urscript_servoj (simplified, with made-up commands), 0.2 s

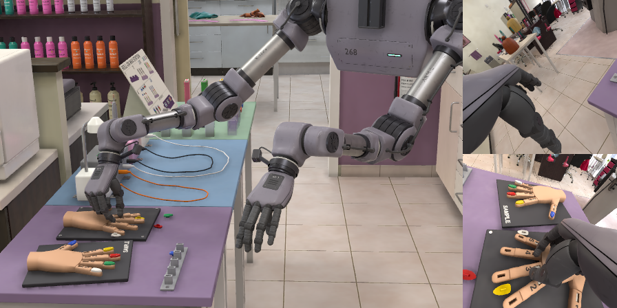R joints 31 31 55 48 -65 -18, 571 -504 36, -12 23 -97, 99 1 -12, 10, tips 15 28 124, 22 62 125, 5 43 74, -11 40 66, -27 38 59. L joints 33 -17 73 159 63 -168, 677 16 140, 14 -4 -99, -98 -11 -14, 96, tips 15 12 123, 26 -105 124, 5 -106 125, -16 -106 122, -40 -102 103. Torso joints 499. Base. Camera 1788 748 739, -78 -55 -30, -57 82 -2
right: servoj([0.5378, 0.5472, 0.9573, 0.8351, -1.1375, -0.3115])
right: rq_move(229)
right: set_thumb([0.015, 0.028, 0.124])
right: set_index([0.022, 0.062, 0.125])
right: set_middle([0.005, 0.043, 0.074])
right: set_ring([-0.011, 0.040, 0.066])
right: set_little([-0.027, 0.038, 0.059])
left: servoj([0.5755, -0.2906, 1.2819, 2.7816, 1.0913, -2.9248])
left: rq_move(0)
left: set_thumb([0.015, 0.012, 0.123])
left: set_index([0.026, -0.105, 0.124])
left: set_middle([0.005, -0.106, 0.125])
left: set_ring([-0.016, -0.106, 0.122])
left: set_little([-0.040, -0.102, 0.103])
set_torso([0.499])
set_base([0.000, 0.000, 0.0000])

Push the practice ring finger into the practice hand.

right: servoj([0.5119, 0.5393, 0.9587, 0.8313, -1.1276, -0.3145])
right: rq_move(222)
right: set_index([0.022, 0.068, 0.126])
right: set_middle([0.005, 0.044, 0.074])
right: set_ring([-0.012, 0.040, 0.066])
right: set_little([-0.027, 0.038, 0.058])
left: servoj([0.5659, -0.2901, 1.2966, 2.7828, 1.0979, -2.9304])
set_base([0.000, 0.000, 0.0001])
